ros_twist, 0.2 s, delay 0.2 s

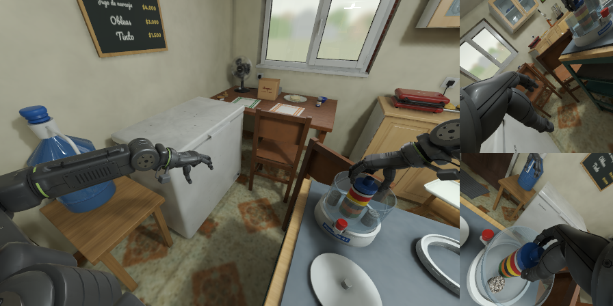R 632 -124 196, 0 -1 -100, 9 100 -1, 52, tips 13 5 105, 20 70 105, 5 70 106, -8 34 56, -18 33 50. L 458 351 159, 28 -12 -95, -87 39 -30, 72, tips 12 3 104, 20 -81 105, 5 -82 105, -9 -34 55, -18 -33 50. Base. Head 30 35. Camera 130 45 558, 71 40 -58, 50 -87 0

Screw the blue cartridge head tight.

right_twist: {linear: {x: -0.001, y: -0.003, z: -0.002}, angular: {x: 0.00, y: -0.03, z: -1.98}}
right_gripper: {position: 0.035}
right_thumb: {thumb_x: 0.003, thumb_y: 0.056, thumb_z: -0.003}
right_index: {index_x: 0.000, index_y: 0.000, index_z: 0.000}
right_middle: {middle_x: 0.000, middle_y: -0.030, middle_z: -0.007}
right_ring: {ring_x: 0.000, ring_y: 0.000, ring_z: -0.005}
right_little: {little_x: 0.000, little_y: 0.000, little_z: 0.000}
left_twist: {linear: {x: 0.000, y: 0.000, z: 0.000}, angular: {x: 0.00, y: 0.00, z: 0.00}}
left_gripper: {position: 0.072}
left_thumb: {thumb_x: 0.000, thumb_y: 0.000, thumb_z: 0.000}
left_index: {index_x: 0.000, index_y: 0.000, index_z: 0.000}
left_middle: {middle_x: 0.000, middle_y: 0.000, middle_z: 0.000}
left_ring: {ring_x: 0.000, ring_y: 0.000, ring_z: 0.000}
left_little: {little_x: 0.000, little_y: 0.000, little_z: 0.000}
cmd_vel: {linear: {x: 0.000, y: 0.000}, angular: {z: 0.00}}
head: {pan: 0.00, tilt: 0.00}
